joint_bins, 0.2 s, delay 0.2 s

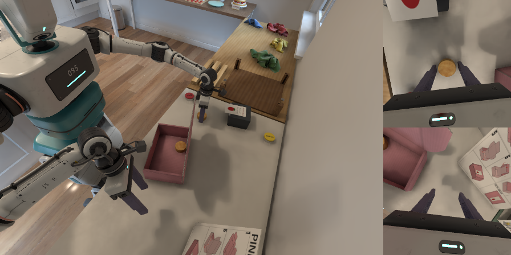R joints 81 58 -71 116 69 -94 28, 500 -281 147, 37 -9 -93, 40 -89 24, 76. L joints 75 30 -74 58 75 -90 29, 599 262 16, 0 0 -100, 6 -100 0, 69. Torso joints 362. Base. Camera 652 -439 740, -9 63 -77, 97 24 8

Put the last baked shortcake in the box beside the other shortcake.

128 128 128 128 128 128 128 152 128 128 128 128 128 128 128 123 128 128 128 128
